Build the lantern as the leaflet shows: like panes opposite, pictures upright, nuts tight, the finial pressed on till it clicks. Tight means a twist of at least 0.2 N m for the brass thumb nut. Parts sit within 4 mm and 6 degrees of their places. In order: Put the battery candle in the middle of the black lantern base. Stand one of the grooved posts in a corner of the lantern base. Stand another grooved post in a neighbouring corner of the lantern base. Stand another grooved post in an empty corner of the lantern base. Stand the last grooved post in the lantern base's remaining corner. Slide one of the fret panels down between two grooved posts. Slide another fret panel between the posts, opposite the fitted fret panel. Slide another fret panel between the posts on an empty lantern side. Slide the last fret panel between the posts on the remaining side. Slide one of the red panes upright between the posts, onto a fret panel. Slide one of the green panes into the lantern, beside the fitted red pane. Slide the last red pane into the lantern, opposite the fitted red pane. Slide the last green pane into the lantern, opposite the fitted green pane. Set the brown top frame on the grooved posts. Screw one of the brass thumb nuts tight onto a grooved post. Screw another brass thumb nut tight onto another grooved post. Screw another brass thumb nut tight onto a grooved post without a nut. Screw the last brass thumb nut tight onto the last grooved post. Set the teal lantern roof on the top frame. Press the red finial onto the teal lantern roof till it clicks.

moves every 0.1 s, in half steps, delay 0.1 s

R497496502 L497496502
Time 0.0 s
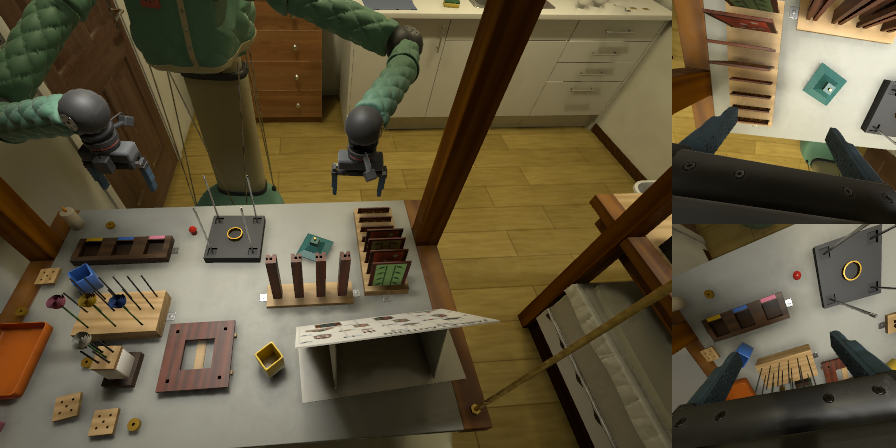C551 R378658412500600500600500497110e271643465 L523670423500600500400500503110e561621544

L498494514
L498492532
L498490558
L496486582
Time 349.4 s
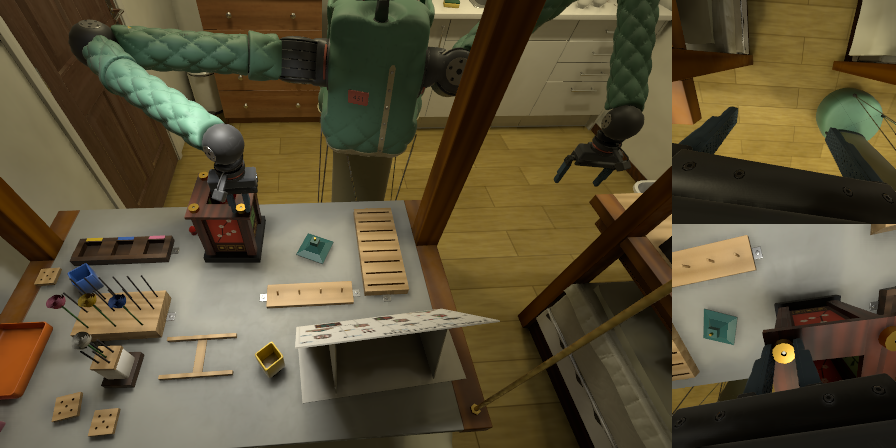C551 R446675410500600500400500506024e350605490 L697682452500600500400500510110e702551553

R498498501498606501500
R498498501498606501500e505490493
R498498501500608500500
R498498501500606500500
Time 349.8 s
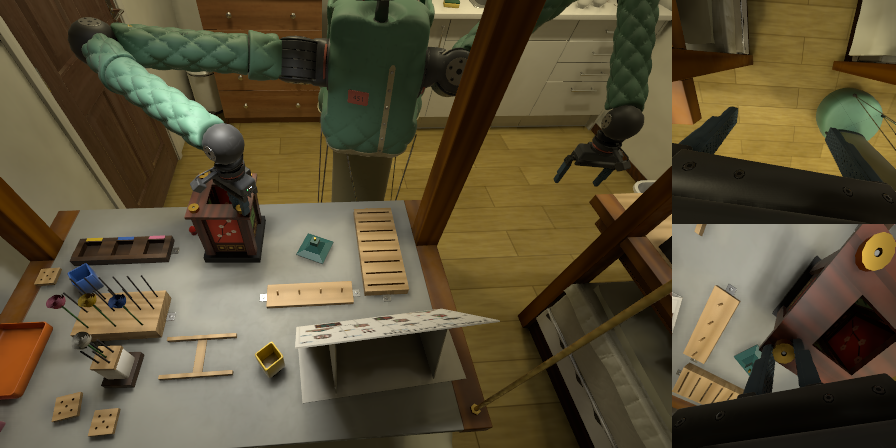C551 R446675410500600500433500574024e350604491 L697682452500600500400500510110e702551553

R498498501501604502500e504492492
R498498501501598502500
R498498501500564500500
hold
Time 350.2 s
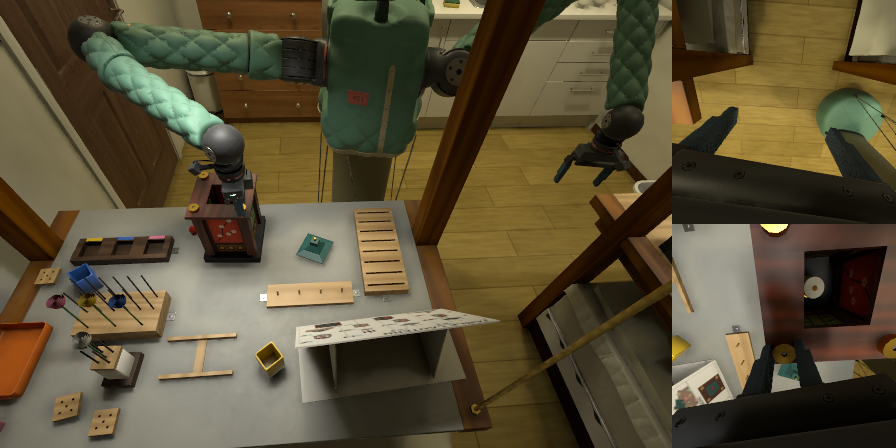C551 R445675410500600500490499599026e350603490 L697682452500600500400500510110e702551553

hold
hold
R501498502498502501510
hold
R501498502500502500500
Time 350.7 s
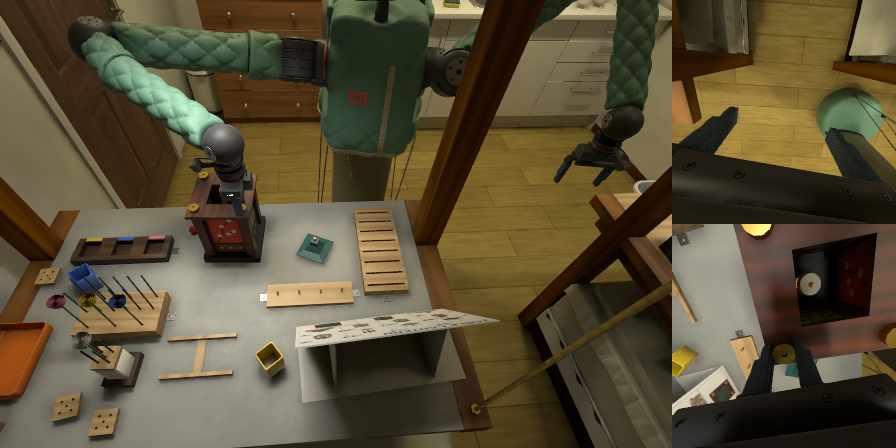C551 R445675410499600500492500600034e350603490 L697682452500600500400500510110e702551553

hold
hold
hold
R500474503500498500508
R508454504500494500500e506476495
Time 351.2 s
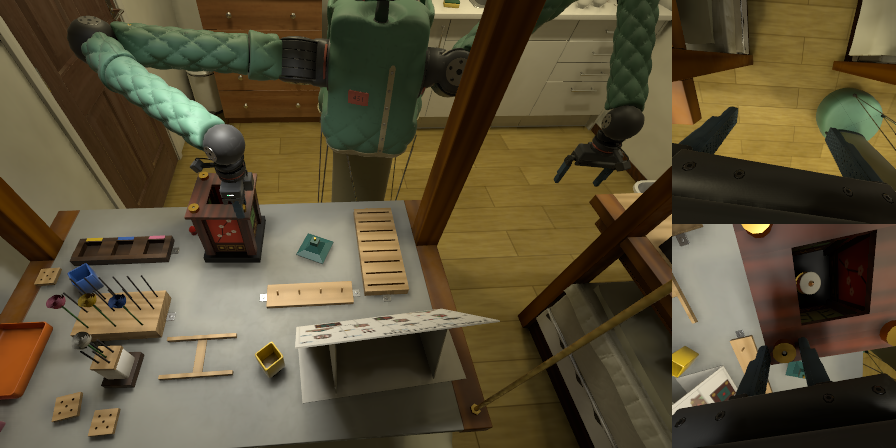C551 R446675410500600500493499600044e351603490 L697682452500600500400500509110e702551553

R539446507500474500500
R571456512500454500500
R591486515500440500500
R594522515500438500500e539470418
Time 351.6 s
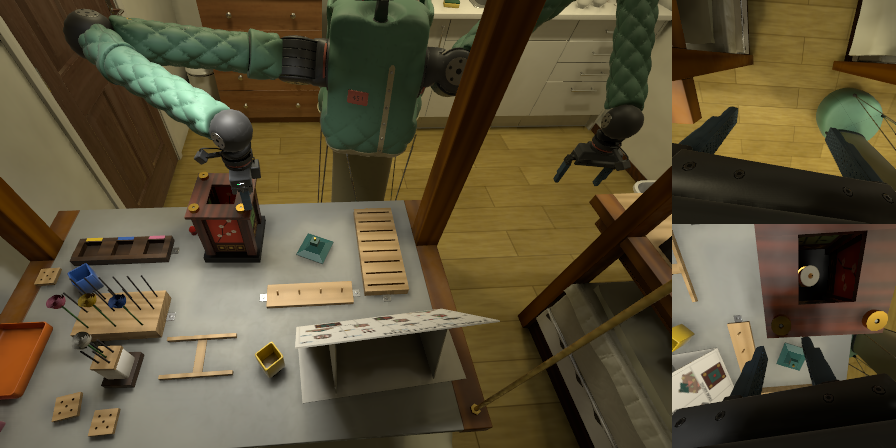C551 R456665411499600500470500595044e355595482 L697682453500600500400500509110e702551553

R585552514500442500500
R575570514500448497500
R568582515500452497500
R561584513499456498500e543516415
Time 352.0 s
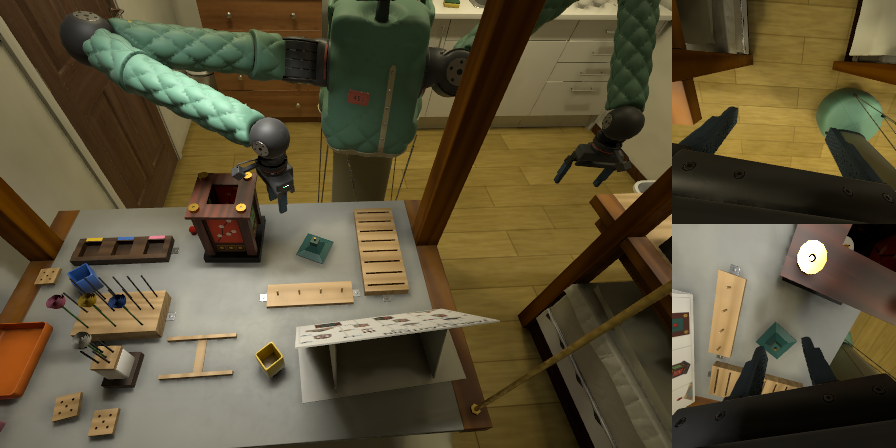C551 R474677414499600500434499575044e364595464 L697683452500600500400500510110e702551553

R561584513499458498500e548518413
R561586513499458498500e551524413
R560588511500460500500
R553584509500464500500
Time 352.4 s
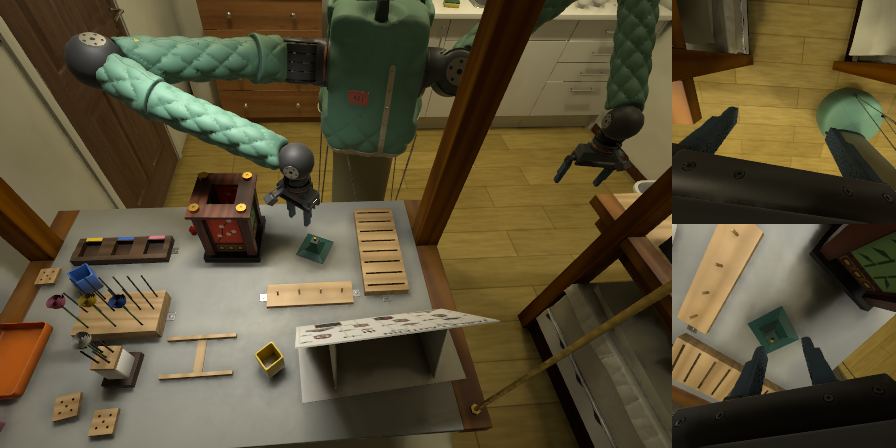C551 R487696416499600500414499551044e375599446 L697683452500600500400500510110e702551553

R536568507499474498500
R519552508499484498500e524528463
R508526507
hold
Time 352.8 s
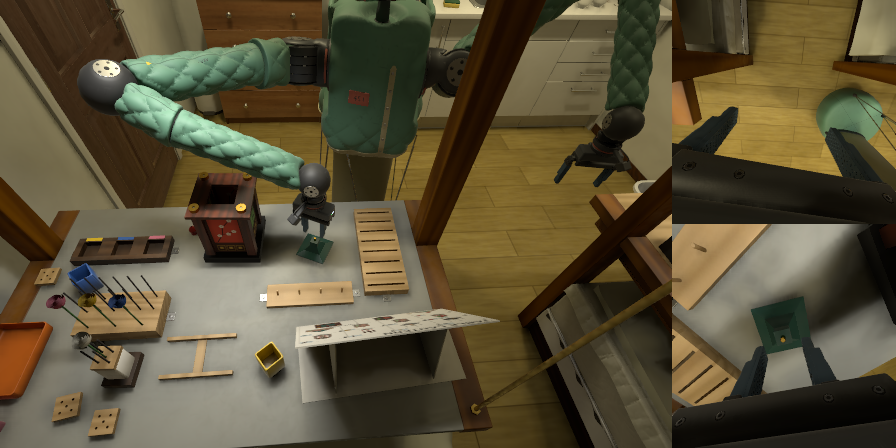C551 R494709417499600500407499536044e380605437 L697682452500600500400500510110e702551553

hold
hold
hold
hold
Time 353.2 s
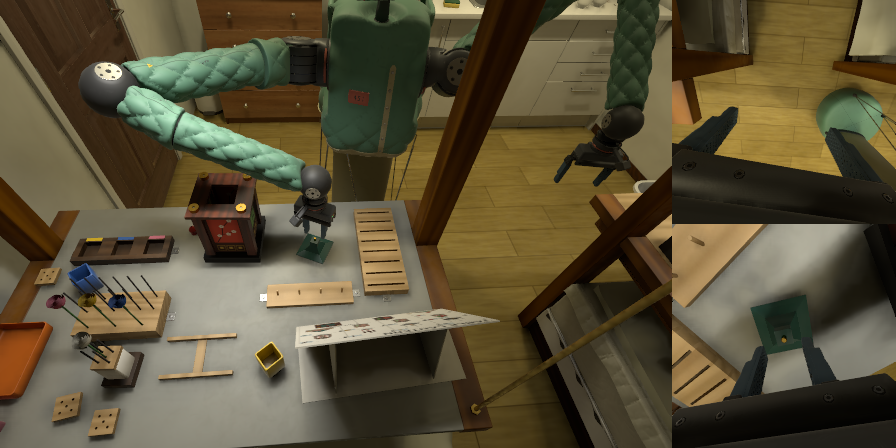C551 R494710417499600500407500536044e381605437 L697682452500600500400500509110e702551553

R496498501
hold
hold
hold
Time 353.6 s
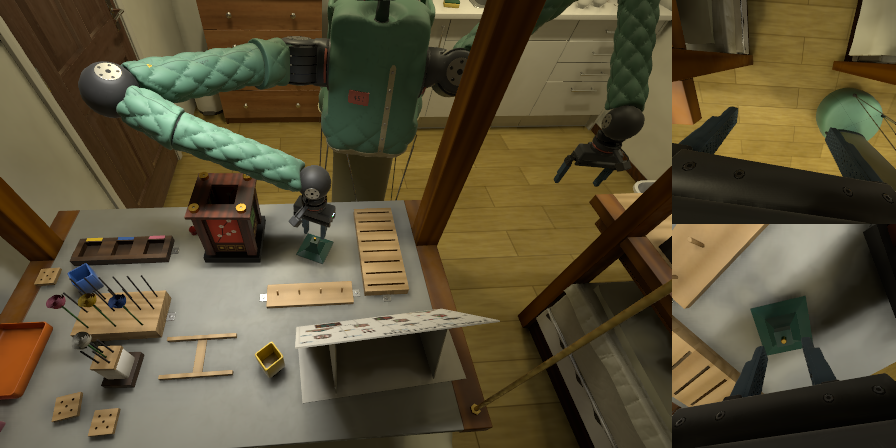C551 R494710417499600500407500536044e380605438 L697682452500600500400500509110e702551553

R498518501
R497540502502500499500
R497550502e506532485
R497544500e510524484
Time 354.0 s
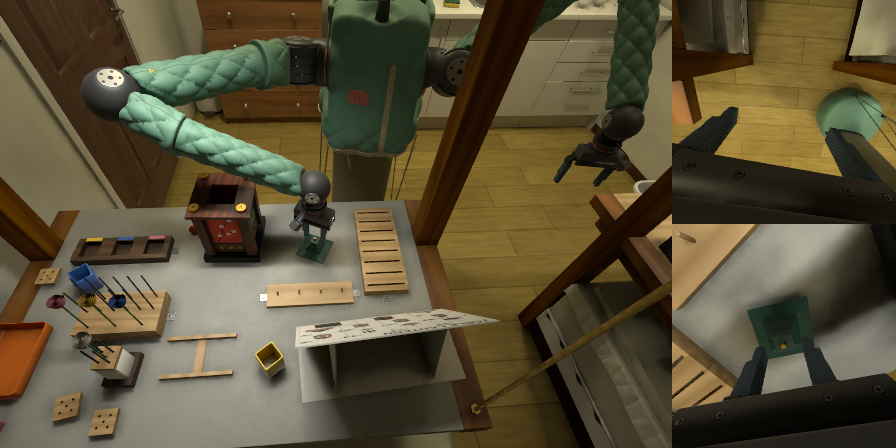C551 R494716417500600501407500536044e381609436 L697682452500600500400500510110e702551553

R498526501
R500508503
hold
hold
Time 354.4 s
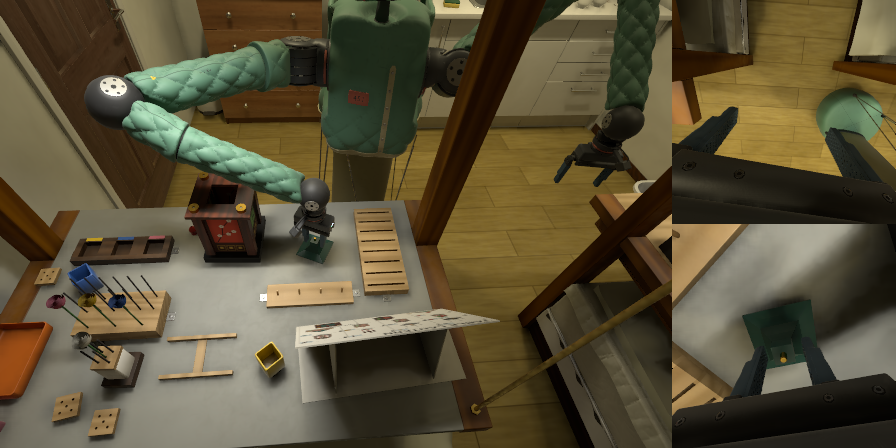C551 R494720417500600501407500536044e381611435 L697682452500600500400500509110e702551554

hold
hold
R498498501499500498465
hold
hold
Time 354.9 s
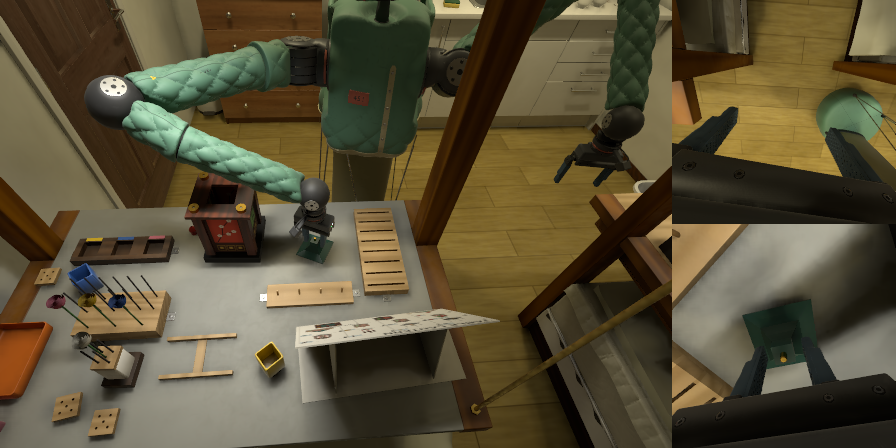C551 R494720417500600500407500536041e381611435 L697682452500600500400500510110e702551553

hold
hold
hold
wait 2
R498474501
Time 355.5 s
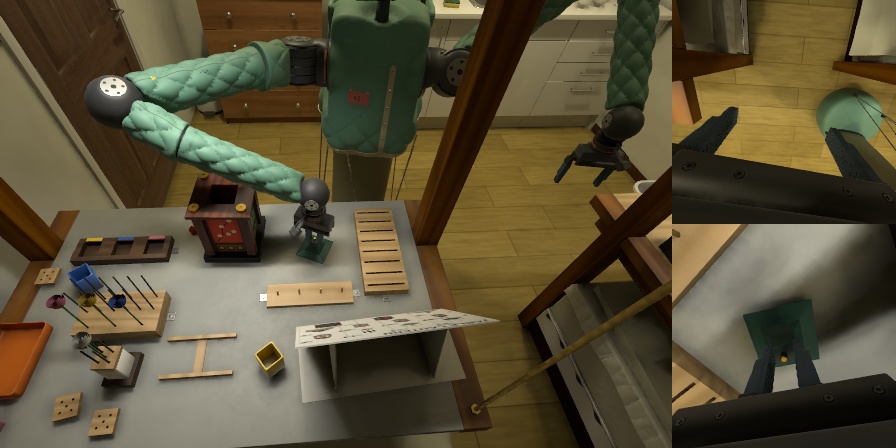C551 R494720417500600500407500536023e381611435 L697682452500600500400500510110e702551553

R498448501
R498416504e495452519
R495400504e493442526
R487390503500498500500e483442539
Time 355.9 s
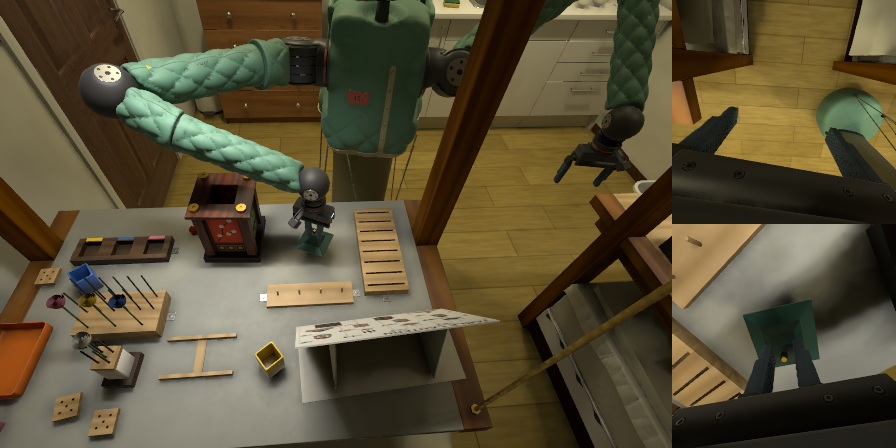C551 R494705417501600500407501536023e379602440 L697682452500600500400500510110e702551554

R475390504500496500500e473450552
R464394506500494500500e466456563
R455398508501492502500e464462567
R451400509501492502500e459474571
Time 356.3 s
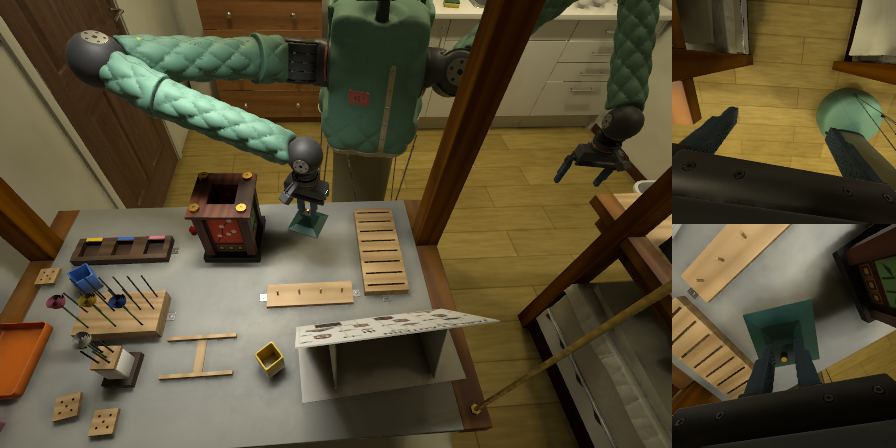C551 R487683418500600500405500532023e371593454 L697682452500600500400500509110e702551554

R446402509500492500500e461478577
R443404509500490500500e463482578
R439406510500488500500e463494578
R427420512501486502500e458508582
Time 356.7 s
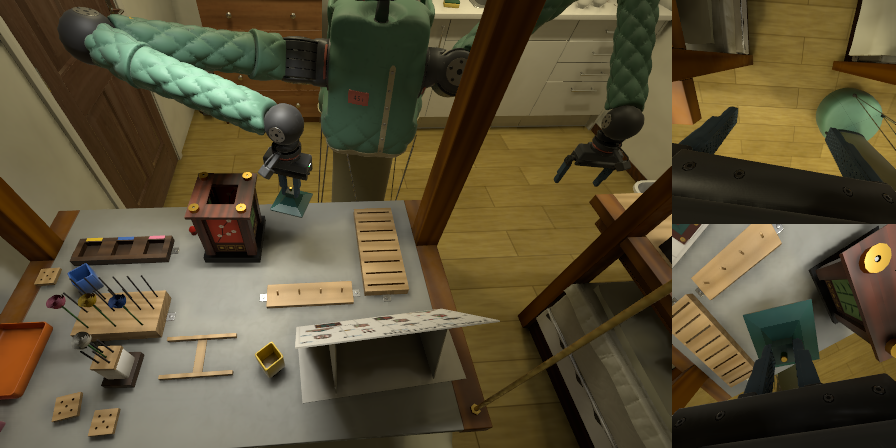C551 R475663420500600500403500525023e362589471 L697682453500600500400500509110e702551553

R412438511501486502500e454522590
R399464514500484500500e452544597
R390482516500482500500e450558604
R386496517500480500500
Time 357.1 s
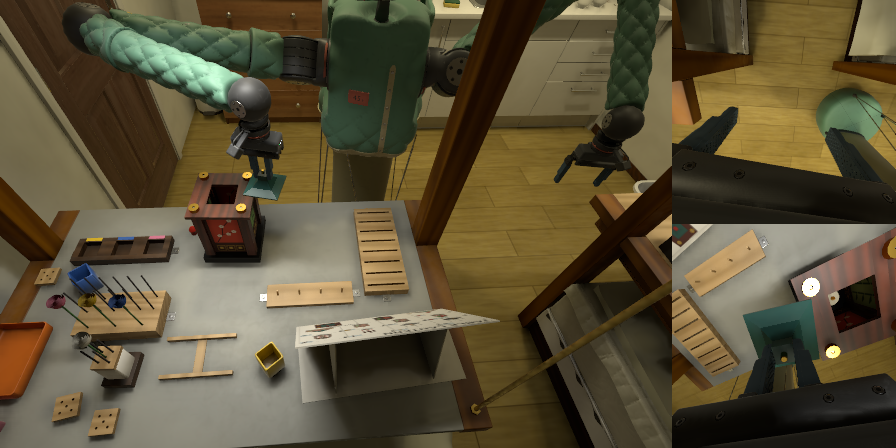C551 R456654422501600500401501514023e351598493 L697682452500600500400500510110e702551553

R390502516500480503500
R397516515500482503500
R409530514501484502500
R438540508501490502500
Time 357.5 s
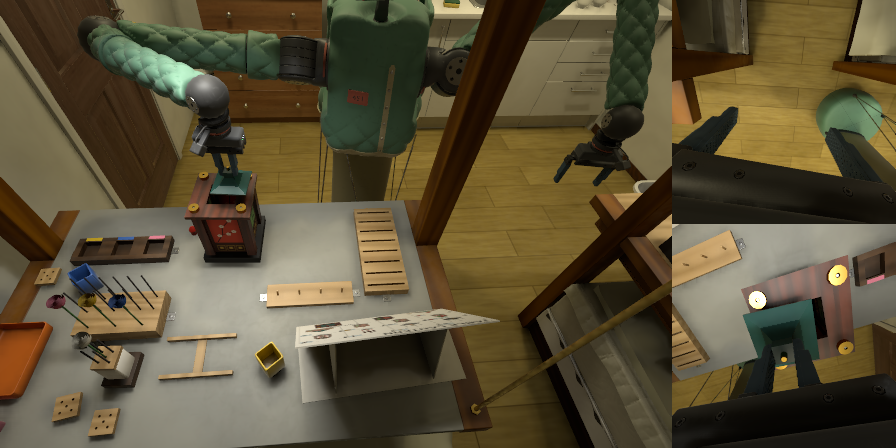C551 R434657425500600500400500500023e344613512 L697682453500600500400500509110e702551553

R468542505498494501500
R488528502
R497508502
R500498503
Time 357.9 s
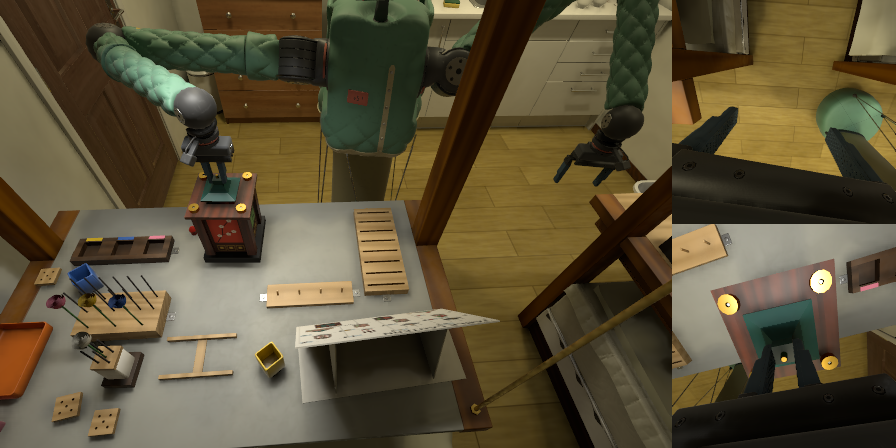C551 R430663425500600500400500497023e343617516 L696682452500600500400500510110e703551553

hold
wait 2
R501498502
hold
hold
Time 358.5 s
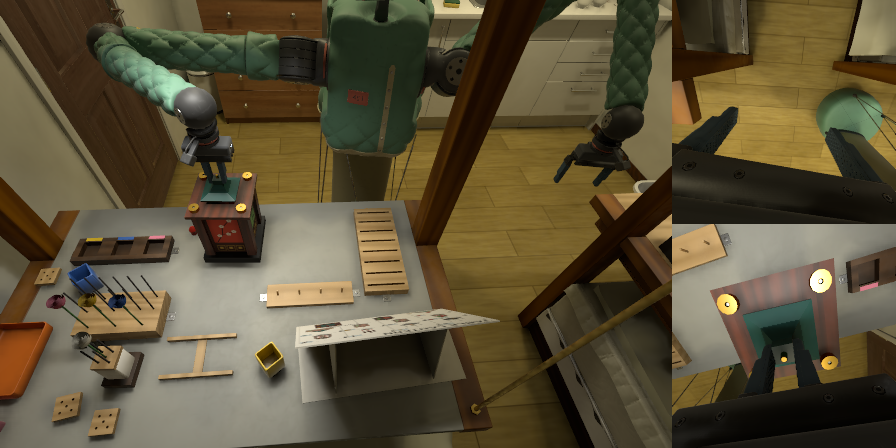C551 R430663425500600500400500497023e343617516 L697682452500600500400500510110e702551553

hold
R501500502
R501506502
R501508502
R498510501
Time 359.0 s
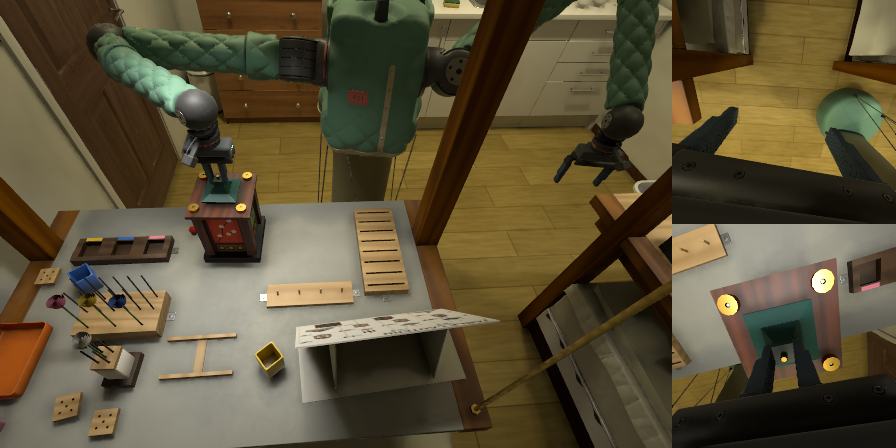C551 R430665425500600500400500497023e343618516 L697682452500600500400500509110e702551553

R498510501500500500500
R500512503
hold
hold
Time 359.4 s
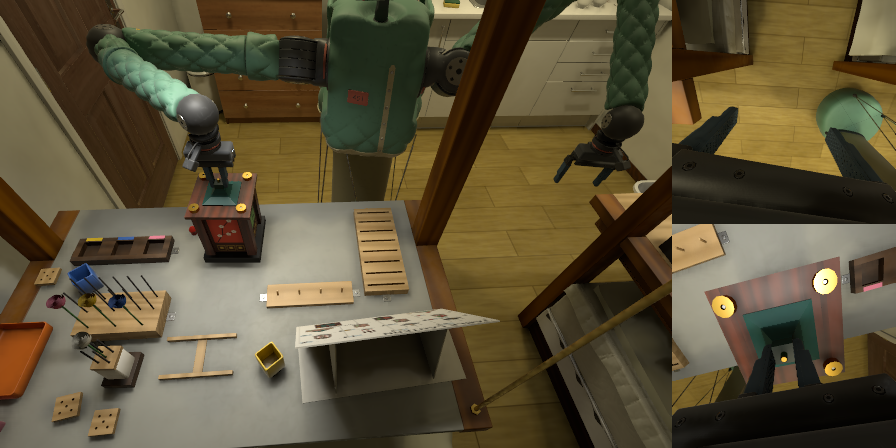C551 R430667425500600500400500497023e343618516 L697682452500600500400500510110e702551553

hold
R500500503500500500521
hold
hold
hold
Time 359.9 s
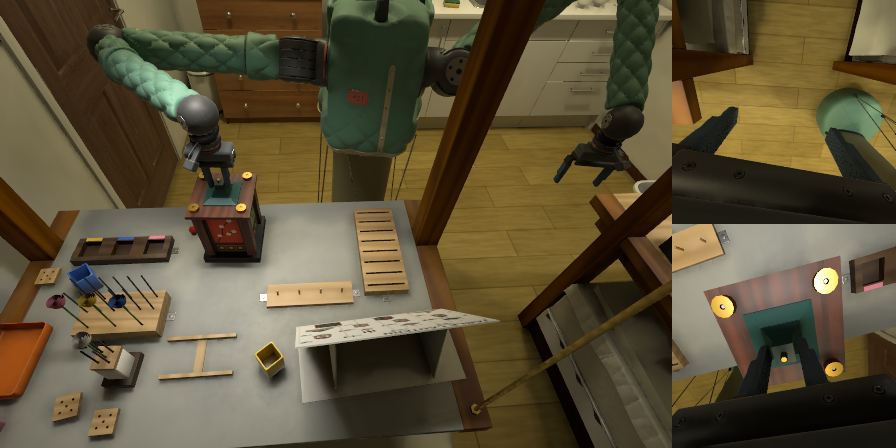C551 R430668425500600500400500497044e343618516 L697682452500600500400500510110e702551553

hold
hold
R501474502e500484497
R497450502500504500500
R479434506500526500500
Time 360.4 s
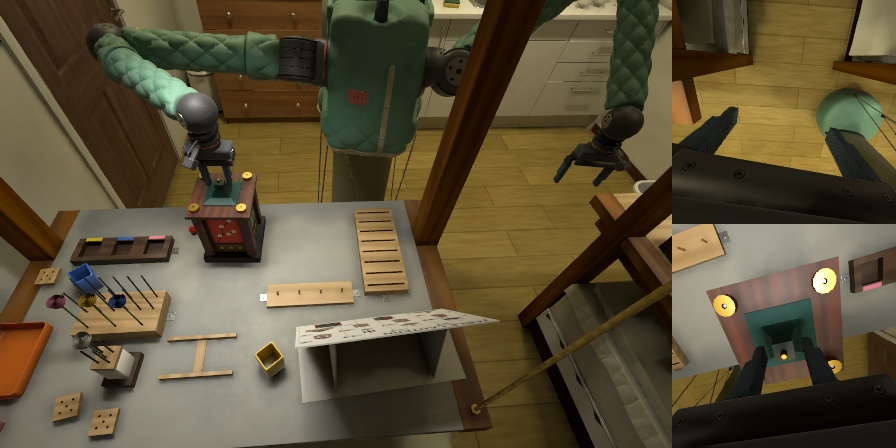C551 R430663425500600500400500498044e343616516 L697682452500600500400500510110e702551553

R459436510500552500500
R446456512500568500500
R440480514500574500500
R437494514500578500500
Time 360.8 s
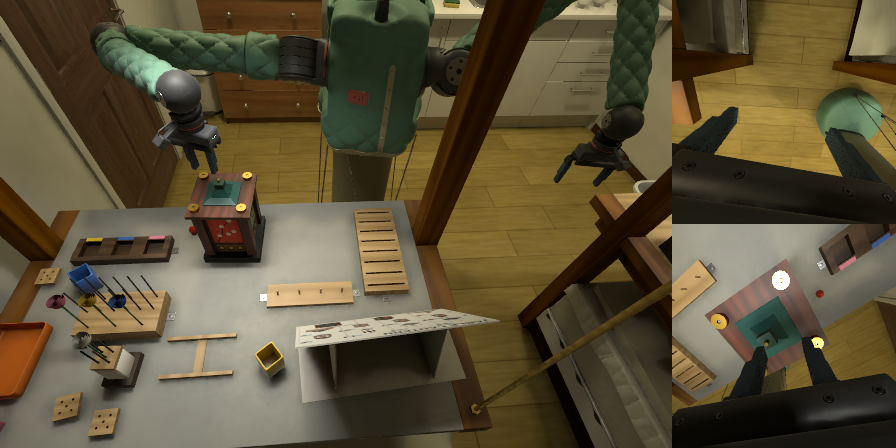C551 R420654427500600500409500542044e342621524 L697682453500600500400500510110e702551553

R439500513501578502500
R439508513501576502500
R440518514500576500500
R443540515500576500500
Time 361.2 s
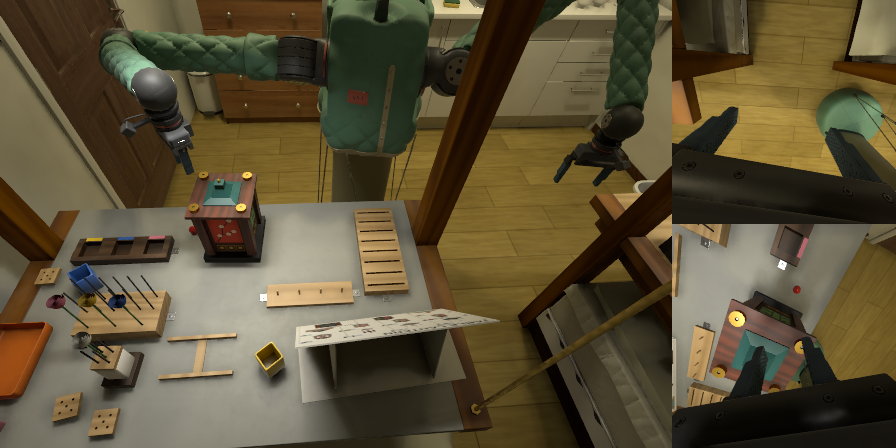C551 R406656429500600500446500584044e342628534 L696682452500600500400500510110e703551553

R444562514501574502500
R450584511500562503500e507540541
R461596508498548501500e505540539
R472604507500536500500e505532529
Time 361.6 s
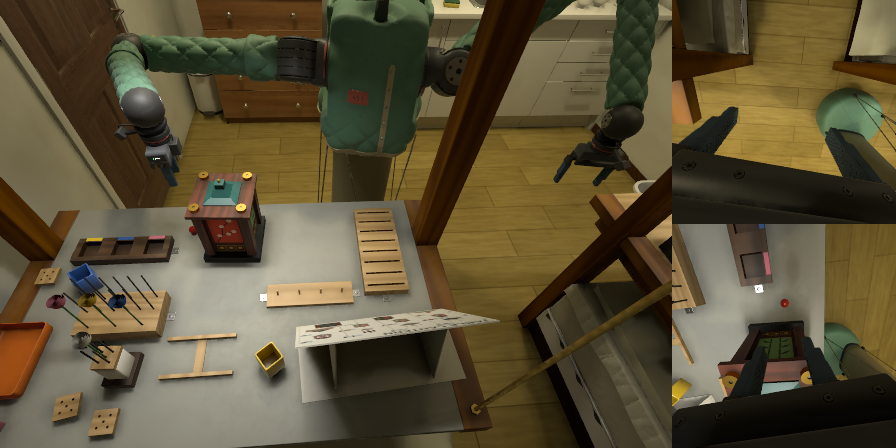C551 R396673431500600500490500599044e343637543 L696682453500600500400500509110e702551553

R484604505500524500500
R491608505498514501500
R495608504498508501500
R497606502
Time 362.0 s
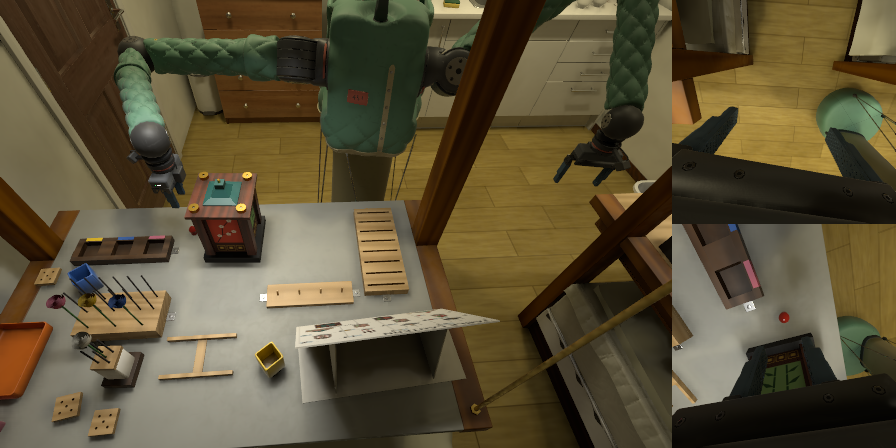C551 R393696431500600500503500600044e344639547 L696682452500600500400500510110e703551553

R500602503
R501582502
R501556502
R501528502
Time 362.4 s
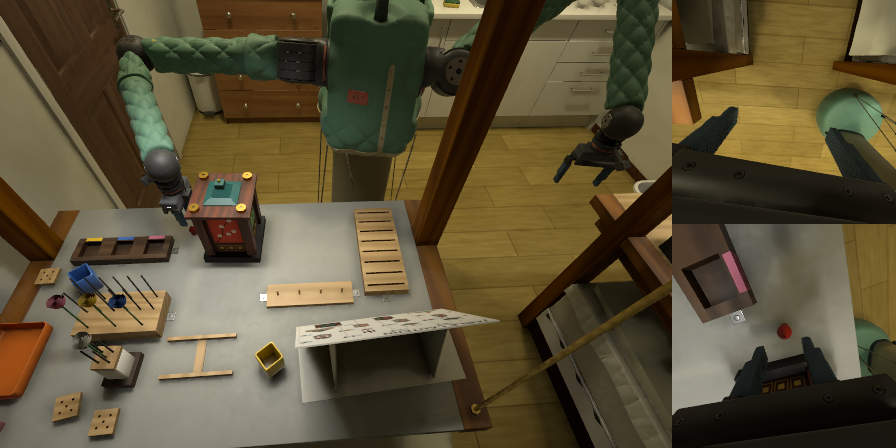C551 R393714432500600501503500600044e343638545 L696682452500600500400500510110e703551553

R501508502
hold
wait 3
R501496502
hold
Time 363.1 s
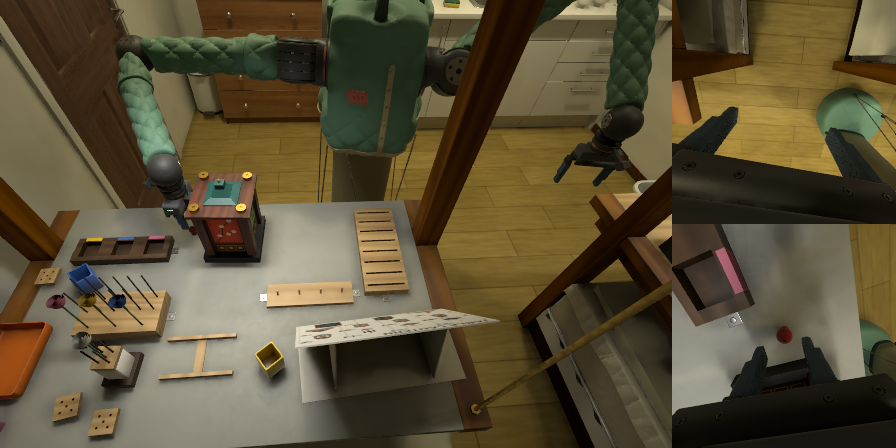C551 R393715431500600500503500600044e343638545 L696682452500600500400500510110e703551553

R501496502
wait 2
R501512502
R502528503
R502540503e495486484
R501542502e497486480
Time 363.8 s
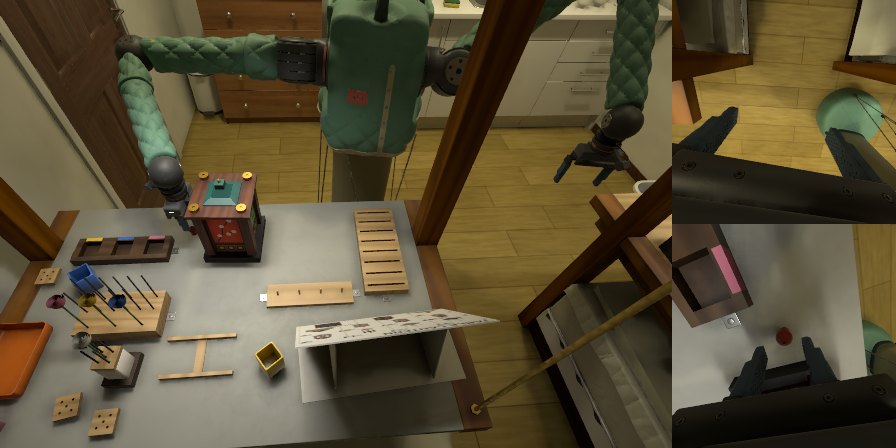C551 R393719432500600500503500600044e343636543 L696682452500600500400500509110e703551553

R501542502e497490480
R500530500
R501516502
hold
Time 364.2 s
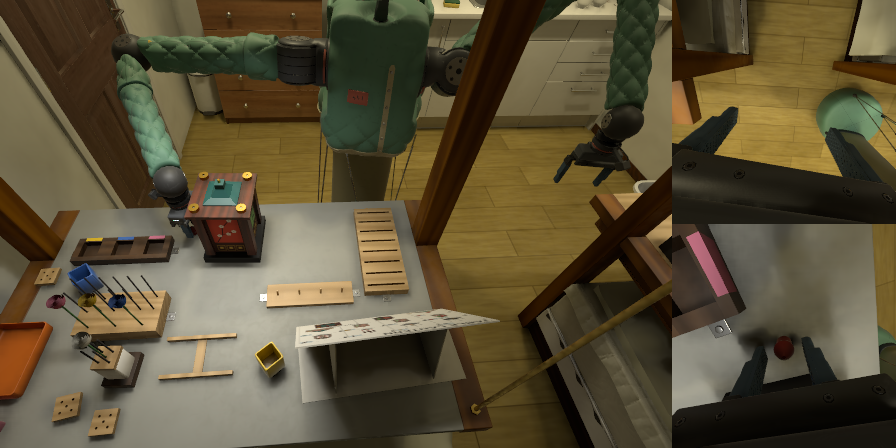C551 R393728431500600500503500600044e343635540 L696682452500600500400500510110e703551553

hold
hold
R501498502500500500465
hold
hold
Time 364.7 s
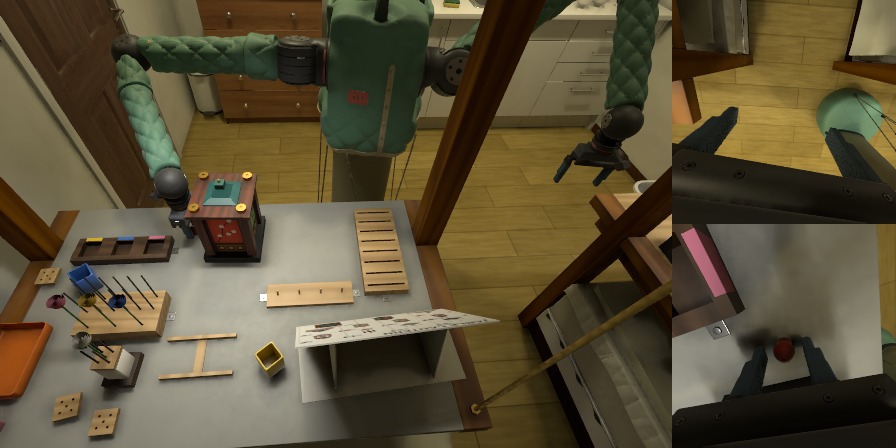C551 R393728432500600500503500600044e343635540 L696682453500600500400500509110e703551553

hold
hold
hold
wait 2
R500474503
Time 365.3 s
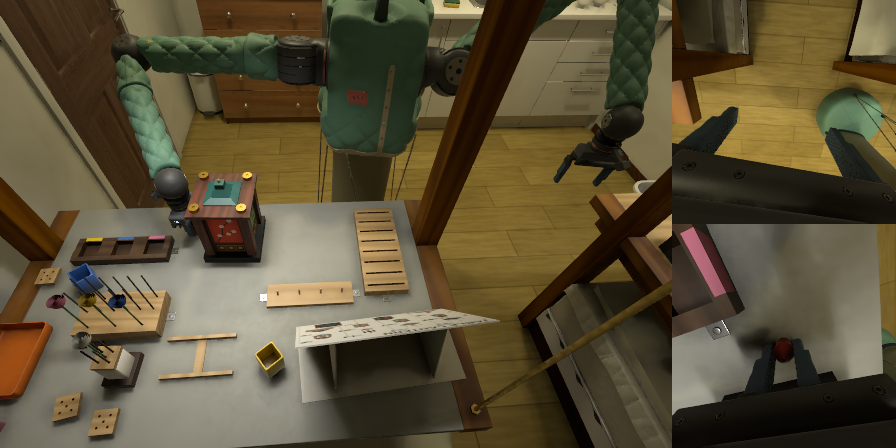C551 R393728432500600500503500600023e343635540 L696682452500600500400500510110e703551553

R500446503
R501418502
R501398502
R501388502
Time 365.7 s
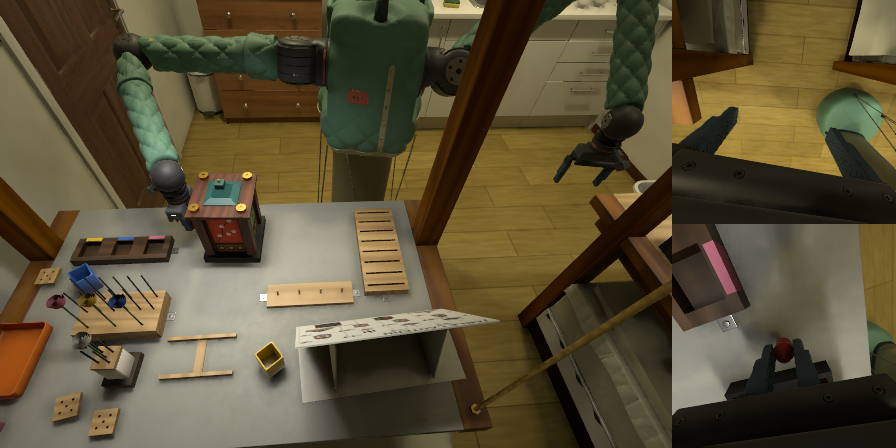C551 R393716432500600500503500600023e343635545 L696682453500600500400500509110e703551553

R503384500
R503388500500498500500
R504390499500496500500
R510386500500492500500e500498484
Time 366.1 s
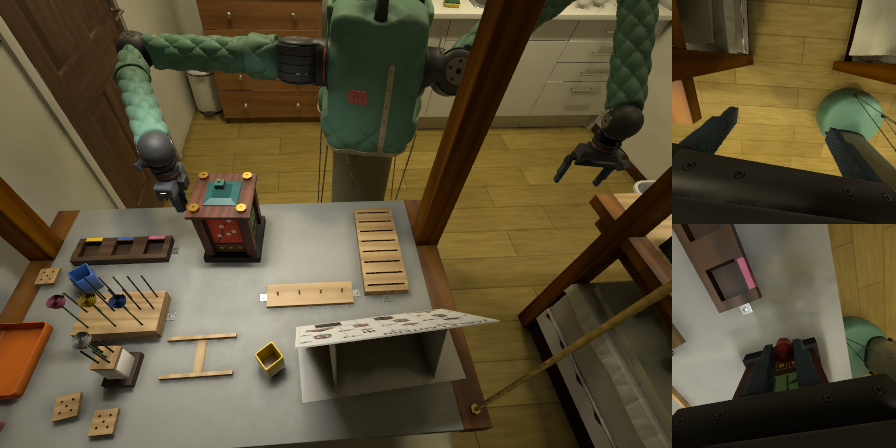C551 R394692432500600499502501600023e343635547 L696682452500600500400500509110e703551553

R517386499502488499500e496492475
R525388496500484500500e497486467
R533390494500478500500e494478457
R548398493501468502500
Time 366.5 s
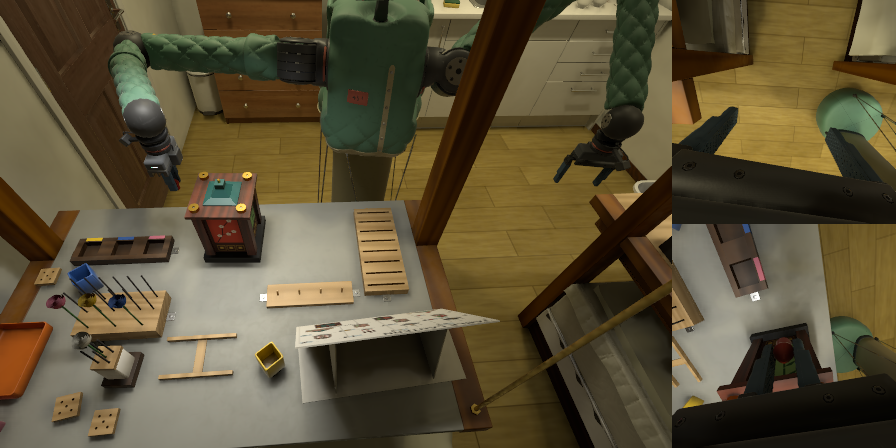C551 R397669431500600499492501600023e343633541 L696682452500600500400500509110e703551553

R561410493503458500500
R580432488502442499500
R594458484500432500500
R603486482500426500500
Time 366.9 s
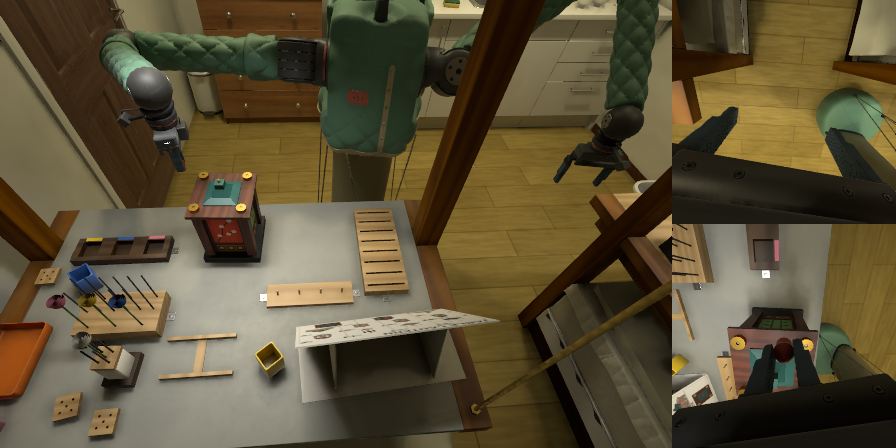C551 R412653428500600500458500591023e342624527 L696682452500600500400500510110e703551553

R597506484502430499500e505458419
R571524490500450497500e506468444
R542532495499470498500e502486470
R514522502
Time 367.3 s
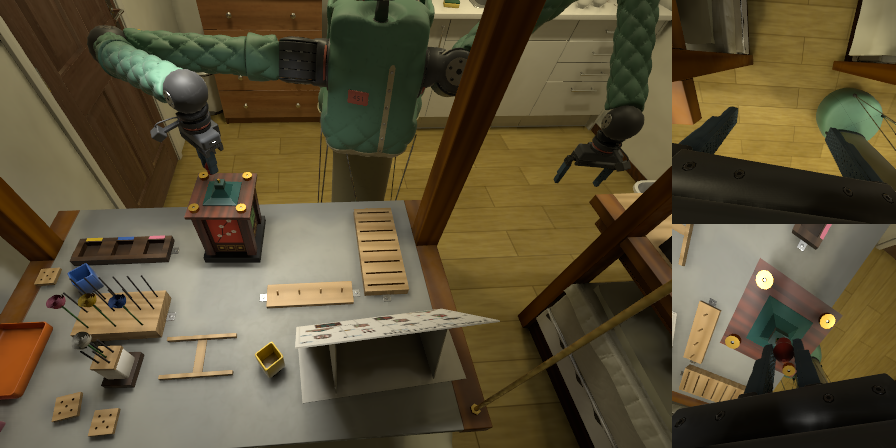C551 R429655425499600501424499565023e343618515 L697682452500600500400500510110e702551553

R502508503
hold
R498498501500500500500
hold
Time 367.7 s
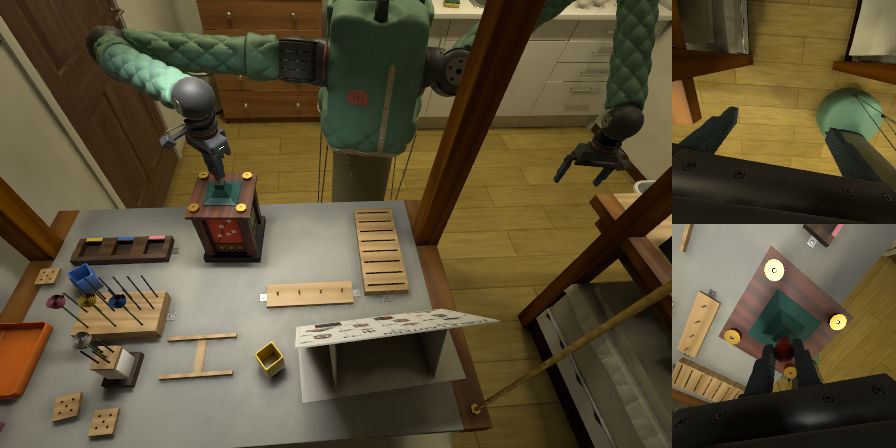C551 R430657425500600500422500563023e343619514 L696682453500600500400500509110e702551553

R501500502
R501504502
R500506503
R500508503
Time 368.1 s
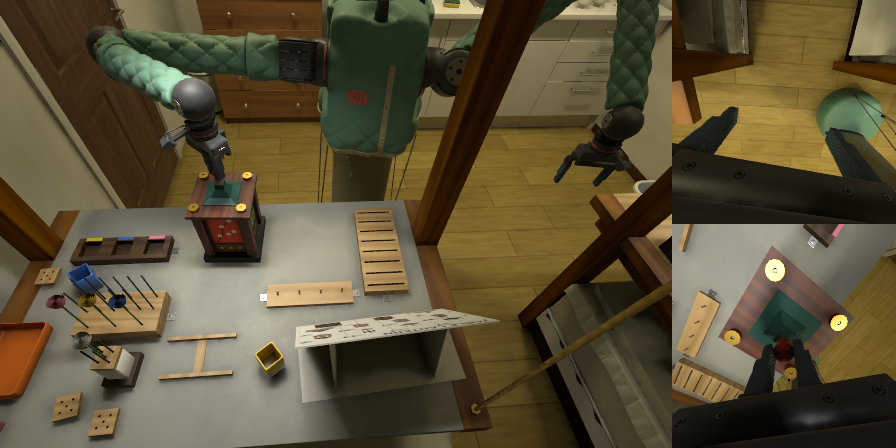C551 R430658425500600500422500563023e343619514 L697682452500600500400500509110e702551553

R500508503
R498506501
hold
hold
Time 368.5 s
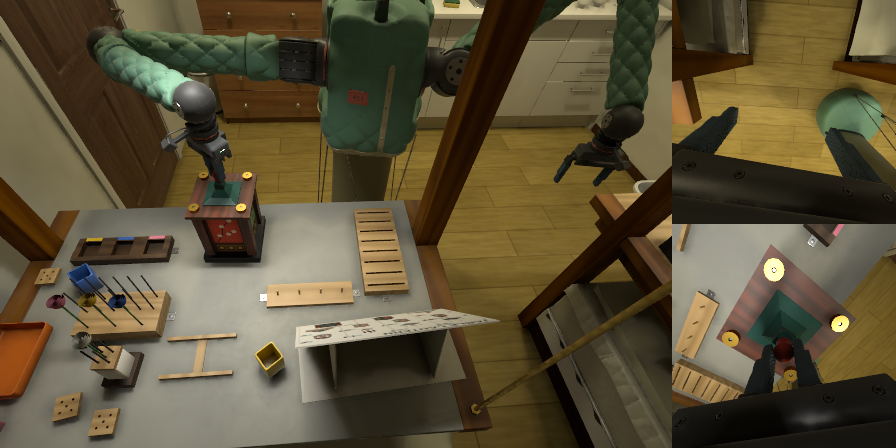C551 R430660425500600500422500563023e343619515 L697682453500600500400500510110e702551553

hold
hold
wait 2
R499498506
hold
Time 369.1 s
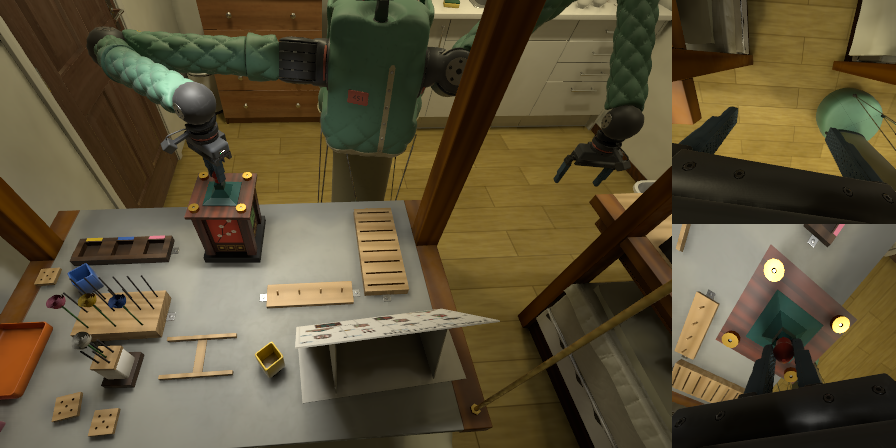C551 R430660425500600500422500563023e343619515 L697682452500600500400500510110e702551553

R500498503
hold
hold
R500504503
R500512503
